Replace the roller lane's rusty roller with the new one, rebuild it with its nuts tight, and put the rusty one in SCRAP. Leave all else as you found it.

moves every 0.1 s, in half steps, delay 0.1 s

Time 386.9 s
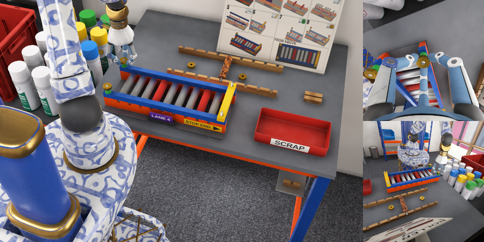C548 R446742536500600499594501533023t500480645i517509645m484510646e418629479

R501498497499618498500e458516509
R501500497499616498500
R499500498499616498500
R500498500499618498500t500514493i483492491m515487490
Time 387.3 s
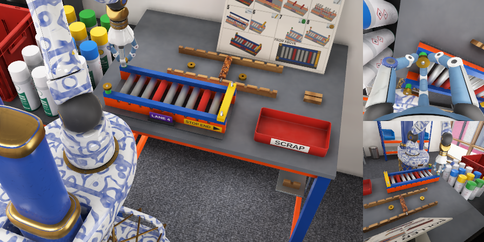C548 R446742536500600499586500449023t500480646i517509645m484510646e409632481

R500500500499618498500
R502500499499618498500
R502498499499616498500e456532510
R502498499499604498500
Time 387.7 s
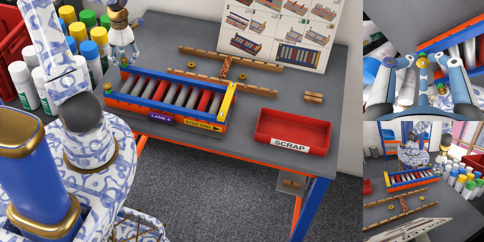C548 R446742536499600499527500404023t500480645i517509645m483510646e402637483

R502500499499592498500
R504500499499576498500i481495491m514485490
R503498498499560498500
R501498497499534498500
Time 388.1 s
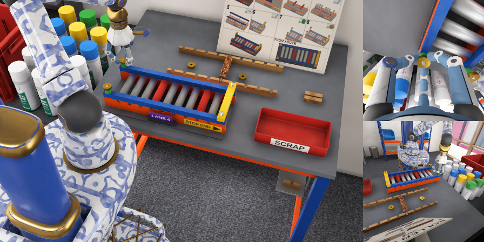C548 R446742536500600500450500413023t500480645i518506645m483510646e395642484

Ri481500492m516484489
R500500500500502500500
Ri481502492m515482489
Rt500510496i487497494m512486492
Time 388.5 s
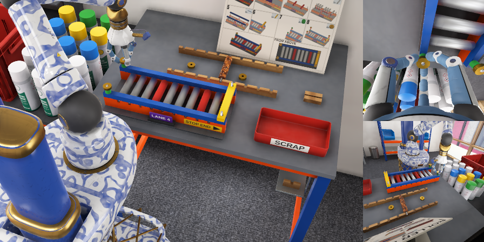C548 R446742536500600500438500422022t500481645i517504645m483511646e393644485

R500498500500494500500t500503499i495500499m504495498
R500498500500490500500t500499500i500501500m500501500
R502500499500488500500t500499500i501501500m499501500
R500500500500488500500t500499500i501501500m498501500
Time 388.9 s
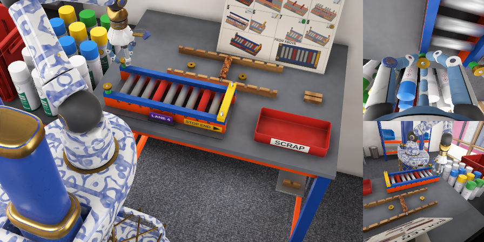C548 R446742536500600500441500419024t500479645i518504645m482512646e394643484

R500500500500492500500t500498500i501502500
Rt500496500i503503500m497501500
hold
Ri504504500m497501500
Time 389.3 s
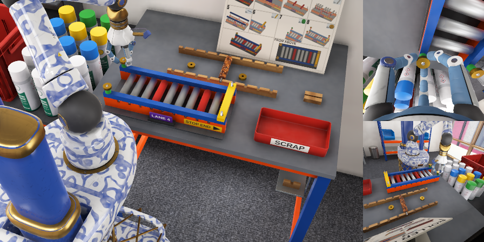C548 R446742536500600500446500416029t500477645i520506645m480513646e394643484

R502496499t500498501i503505501m497501500
R500478500t500498501i502505501
R500460500500498500500i501504501
R506460501500496500500t500499500
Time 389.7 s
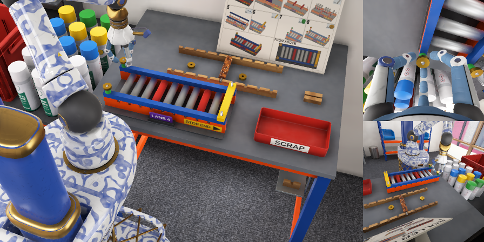C548 R446741536500600500446500416036t500474646i524510646m477514646e394642483

R515470504500488500500t500499500
R534482511498466501500
R551492514498442501500i500501500
R564504517500424500500e556498530
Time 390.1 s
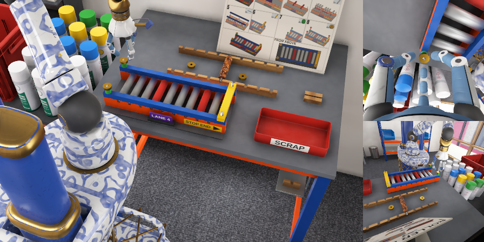C548 R449733537500600499457499410039t500472646i524513646m476514646e398639483

R574512520501412502500e563502532
R577518521501406502500
R577520521503404501500
R575522522503404501500
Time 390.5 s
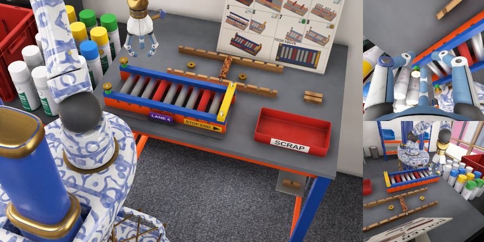C548 R464736541500600498518498402039t500472646i524514646m476514646e412639490

R575524522503404501500
R575524522503406501500
R577524521503404501500
R574526520501406502500
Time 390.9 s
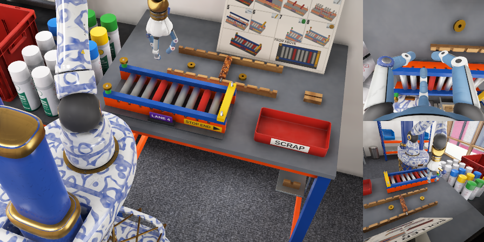C548 R480741546500600499577499437039t500472646i524514646m476514646e428642496

R573530518501406502500
R574532520503404501500e569534516
R571532519503406501500
R557534517503416501500
